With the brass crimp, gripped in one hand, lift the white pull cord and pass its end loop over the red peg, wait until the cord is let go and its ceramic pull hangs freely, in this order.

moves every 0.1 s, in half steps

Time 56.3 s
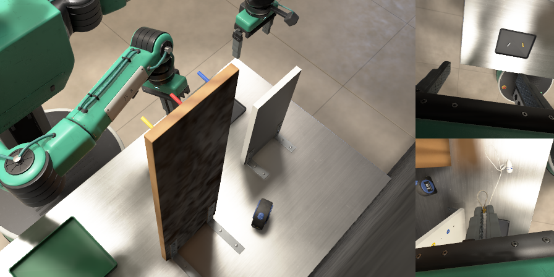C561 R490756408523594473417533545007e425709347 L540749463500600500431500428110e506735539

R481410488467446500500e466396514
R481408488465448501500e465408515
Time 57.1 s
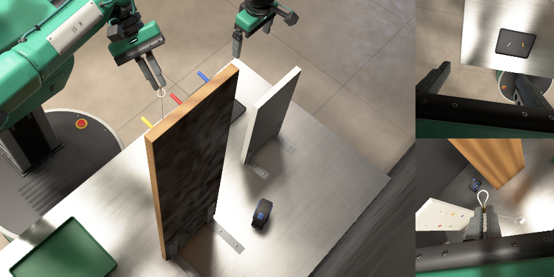C561 R484718404547569445412534467007e406670358 L540749463500600500431500428110e506735539

R485392488443472496500e435424546
R485392491443472496500
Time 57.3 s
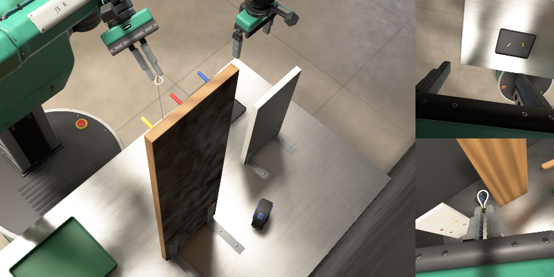C561 R482704402556552436418523448007e398661363 L540749463500600500431500428110e506735539

R485398491446474497500
R488406493450476496500
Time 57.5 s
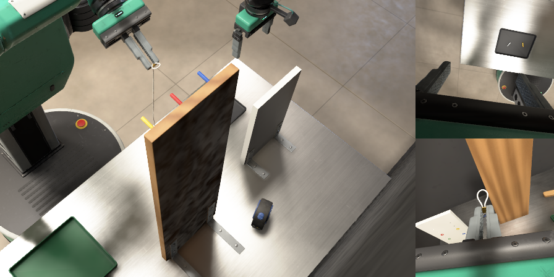C561 R481693401563538432424512437007e392656365 L540749463500600500431500428110e506735539

R491414496463482498500
R492424498475488497500
